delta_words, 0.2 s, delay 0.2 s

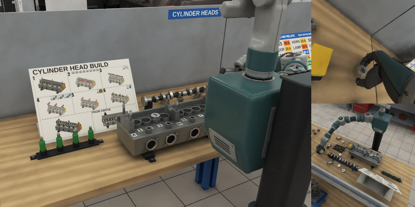R 454 615 1527, 16 99 2, -10 -1 100, 46, tips 15 16 124, 24 77 126, 6 77 126, -10 40 66, -21 39 59. Base. Camera 640, 1 42 91, 100 -3 0

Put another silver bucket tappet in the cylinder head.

R right 0 close 32t500515500i500482500m500484500r500500499l500500500
